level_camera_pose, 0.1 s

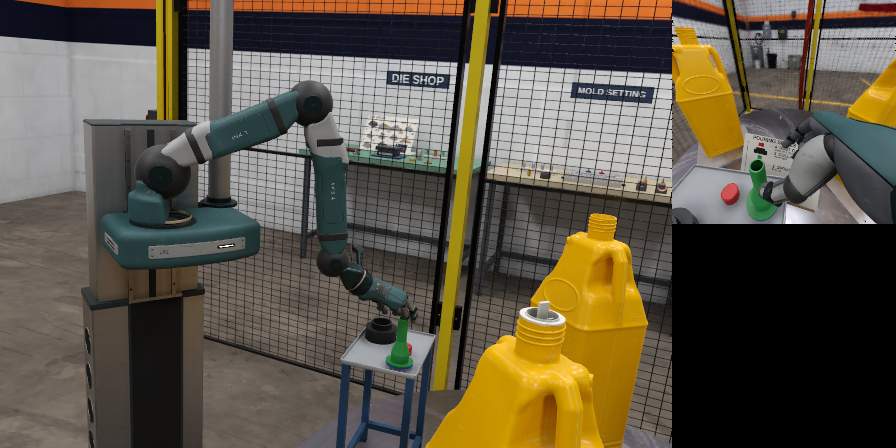R 190 573 1407, 32 77 56, 86 0 -51, 40, tips 16 9 124, 15 84 125, 6 44 74. Base. Camera 1458, 2 24 97, 100 -6 0
R547643602532577556586500449040t500500500i500500500m500500500 B500500500

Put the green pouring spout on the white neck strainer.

R548645603532577555587500450035t500505500i500494500
